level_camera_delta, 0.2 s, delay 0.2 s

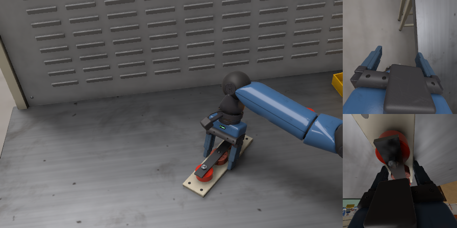R 48 983 853, -23 93 -29, 78 0 -62, 70. L -135 853 353, -49 86 13, 20 -4 98, 94. Base. Camera 1002, -6 68 73, 100 9 0

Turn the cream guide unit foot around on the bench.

R483499451499480501490 L500500499 B500500500
